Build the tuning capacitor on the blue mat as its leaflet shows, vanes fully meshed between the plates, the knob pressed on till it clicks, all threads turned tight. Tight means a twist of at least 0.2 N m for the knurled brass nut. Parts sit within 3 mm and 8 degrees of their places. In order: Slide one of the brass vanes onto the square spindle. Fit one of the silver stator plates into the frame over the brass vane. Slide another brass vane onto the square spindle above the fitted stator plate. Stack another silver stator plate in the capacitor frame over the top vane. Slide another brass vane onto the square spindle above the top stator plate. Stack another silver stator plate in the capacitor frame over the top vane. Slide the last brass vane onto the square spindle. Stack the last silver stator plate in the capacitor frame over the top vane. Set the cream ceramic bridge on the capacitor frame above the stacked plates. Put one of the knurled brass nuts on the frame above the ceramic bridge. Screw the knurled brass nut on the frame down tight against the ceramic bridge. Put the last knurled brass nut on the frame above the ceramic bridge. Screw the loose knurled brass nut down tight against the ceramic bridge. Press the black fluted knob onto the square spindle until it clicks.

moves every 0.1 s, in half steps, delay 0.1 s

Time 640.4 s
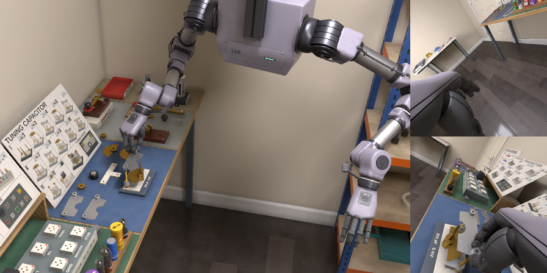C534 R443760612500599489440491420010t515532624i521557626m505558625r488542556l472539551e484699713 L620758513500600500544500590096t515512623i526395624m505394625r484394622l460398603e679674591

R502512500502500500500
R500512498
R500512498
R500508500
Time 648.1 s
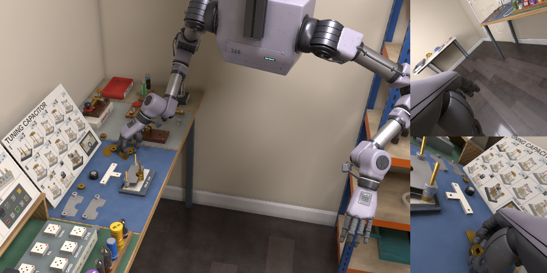C534 R434785645496600498410496457019t515530624i522564625m505565625r489540562l473537556e489695718 L620758513500600500544500590096t515512623i526395624m505394625r484394622l460398603e679674591

Rr500500497l500500498
R500492498l500500498
R501476496
R504456480r500501498l500501498
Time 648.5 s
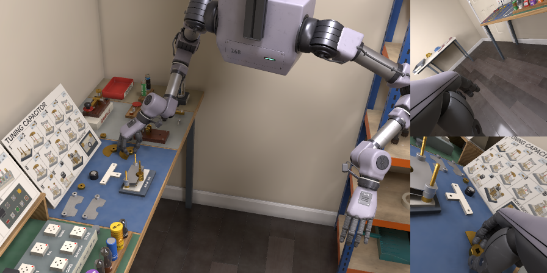C534 R434784644496600498410496457019t515530624i522564625m505565625r489540559l473537554e488694718 L620758513500600500544500590096t515512623i526395624m505394625r484394622l460398603e679674591

R512440456
R521432433
R527428418t501510498m500495499r500501498l500501499
R527430414t501511497i500494498m500494498l500501499
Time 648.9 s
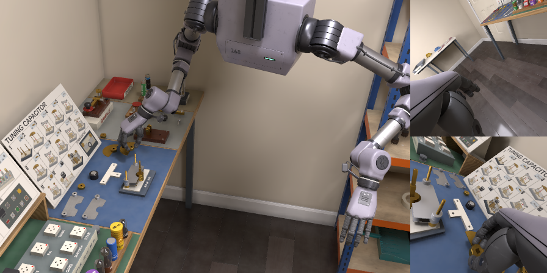C534 R437772635496600498410496457019t515530624i522564625m505565625r488541557l473538553e489694718 L620758513500600500544500590096t515512623i526395624m505394625r484394622l460398603e679674591

R528432412t501513496i499493498r500501499
R528434412r500501499l500501499
R529436408r500501500
R529454408500502500500l500501499
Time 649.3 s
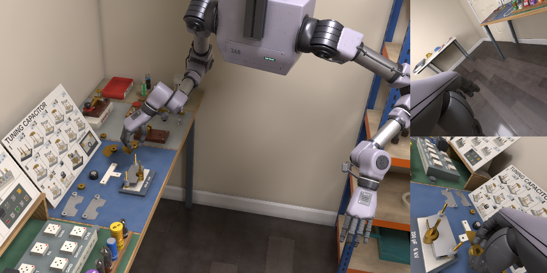C534 R443758617496600498410496457019t515530624i522563625m505565625r488542556l472539551e503709704 L620758513500600500544500590096t515512623i526395624m505394625r484394622l460398603e679674591

R529486406
R526510420502500500500
R519520443
R508516471
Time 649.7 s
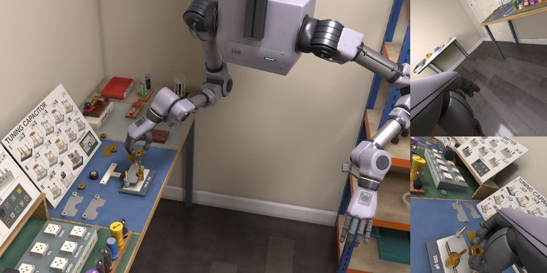C534 R449755599496600499409496458019t515530624i522563625m505565625r488543556l472540551e522721675 L620758513500600500544500590096t515512623i526395624m505394625r484394622l460398603e679674591

Rt501510498i500495499
Rt501508498i500496499m500496498
hold
R500502500
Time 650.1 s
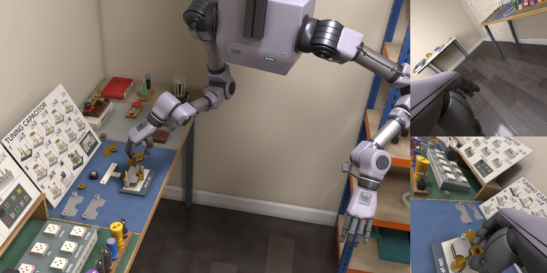C534 R450757597496600499409496458019t515530624i522564625m505565625r488543556l472540551e524721670 L620758513500600500544500590096t515512623i526395624m505394625r484394622l460398603e679674591

hold
R500500500
R500504502498498500500
R499516504
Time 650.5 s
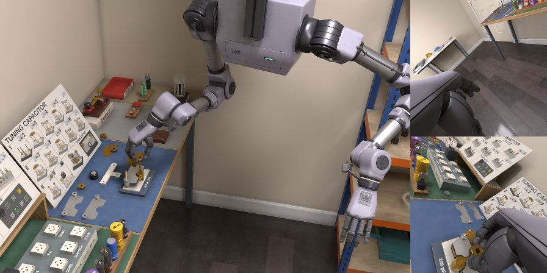C534 R450757597496600499409496458019t515530624i522564625m505565625r488543556l472540551e524721671 L620758513500600500544500590096t515512623i526395624m505394625r484394622l460398603e679674591

R497532503498498502500
R498546502
R500550500
R500552500
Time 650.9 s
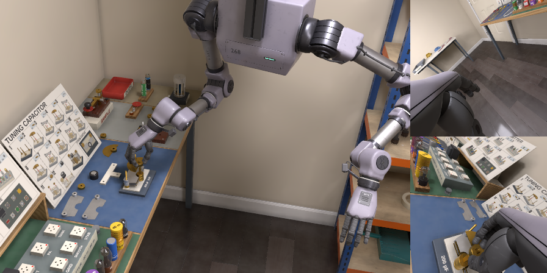C534 R449765597495600497410495457019t515530624i522564625m505565625r488543556l472540551e523721674 L620758513500600500544500590096t515512623i526395624m505394625r484394622l460398603e679674591

R500542500
R500530500
R500516500t500504499i500498499m500498499
Rt499500500i500500501m500500501
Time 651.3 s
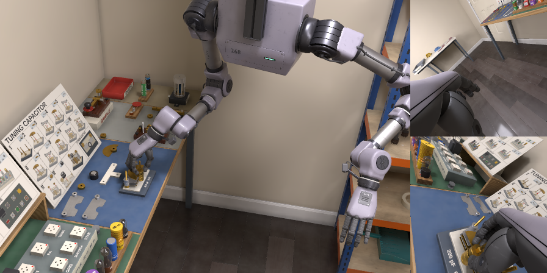C534 R449773597495600497410495457019t515530624i522564625m505565625r488543556l472540551e522721675 L620758513500600500544500590096t515512623i526395624m505394625r484394622l460398603e679674591

R500502500t500499500i500501500m500501500
hold
Rt500499500i500501500m500501500
Ri500502500m500502500
Rt500495500i501506500m500505500
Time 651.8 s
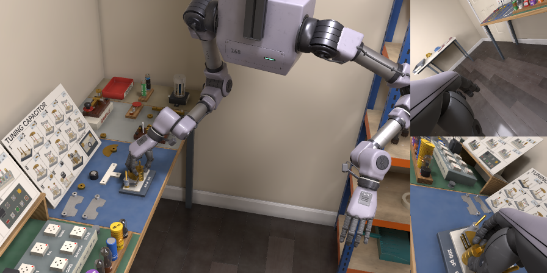C534 R449773597495600497410494457023t515528624i522565625m505566625r488543556l472540551e521721675 L620758513500600500544500590096t515512623i526395624m505394625r484394622l460398603e679674591

Ri501508500r500498505l500499504
Ri501507500r500497506l501497505
Rr500498508l501498506
Ri500501500l500499505
